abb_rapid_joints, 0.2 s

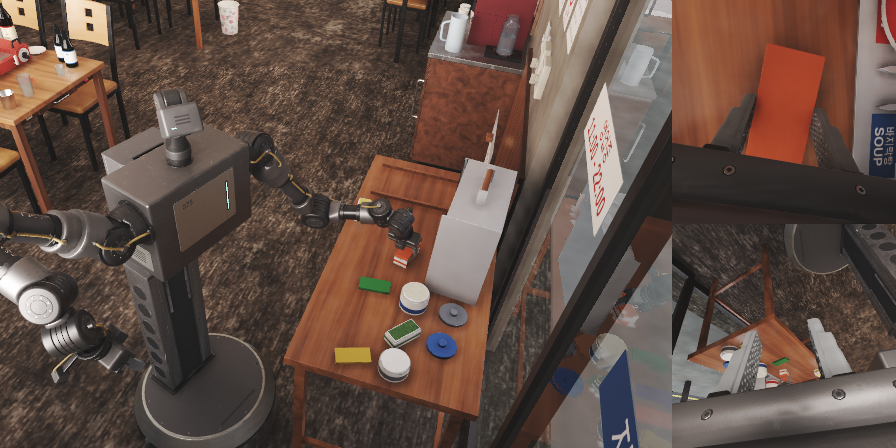R joints 9 134 -21 132 -31 45 -128, 301 -410 390, 0 44 -90, -100 1 0, 46. L joints 16 28 19 84 -30 -96 -84, 481 625 55, 4 45 -89, 100 2 5, 53. Torso joints 772. Base. Camera 1003 -757 1411, -39 64 -66, 82 57 7
T_ROB_R: MoveAbsJ [9.5,133.7,-21.5,131.7,-30.9,44.9,-128.1], vmax, fine, tool0;
T_ROB_R: g_MoveTo 46.2;
T_ROB_L: MoveAbsJ [15.5,28.4,19.1,83.8,-29.9,-96.0,-83.6], vmax, fine, tool0;
T_ROB_L: g_MoveTo 53.0;
Set_torso [772.1];
Set_base [0.0,0.0,0.0];

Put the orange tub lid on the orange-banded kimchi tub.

T_ROB_R: MoveAbsJ [9.5,133.7,-21.4,131.8,-30.9,44.9,-128.0], vmax, fine, tool0;
T_ROB_L: MoveAbsJ [17.4,28.1,19.3,80.4,-30.4,-97.2,-85.0], vmax, fine, tool0;
T_ROB_L: g_MoveTo 43.0;
